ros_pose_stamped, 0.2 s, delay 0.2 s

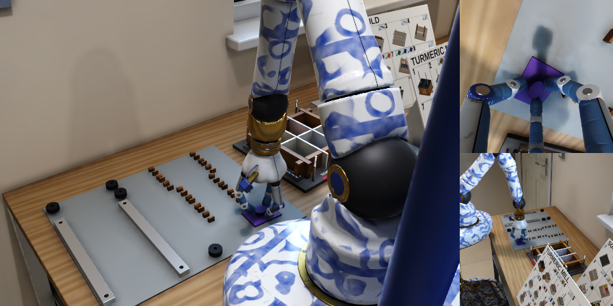R 347 -147 24, 0 1 -100, 97 -24 0, 29, tips 0 -23 146, 19 12 146, -19 11 146. Base. Camera -131 470 662, 57 -62 -54, -73 -68 1
pose: {position: {x: 0.3474, y: -0.1471, z: 0.0241}, orientation: {x: -0.787, y: -0.617, z: -0.002, w: 0.004}}
gripper: {position: 0.0294}
thumb: {thumb_x: 0.0000, thumb_y: -0.0234, thumb_z: 0.1465}
index: {index_x: 0.0192, index_y: 0.0117, index_z: 0.1461}
middle: {middle_x: -0.0193, middle_y: 0.0110, middle_z: 0.1461}
base: {forward: 0.0000, left: 0.0000, turn_left: 0.000}

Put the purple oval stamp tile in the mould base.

pose: {position: {x: 0.3474, y: -0.1472, z: 0.0243}, orientation: {x: -0.787, y: -0.617, z: -0.002, w: 0.004}}
gripper: {position: 0.0178}
thumb: {thumb_x: 0.0000, thumb_y: -0.0167, thumb_z: 0.1464}
index: {index_x: 0.0150, index_y: 0.0087, index_z: 0.1465}
middle: {middle_x: -0.0163, middle_y: 0.0089, middle_z: 0.1461}
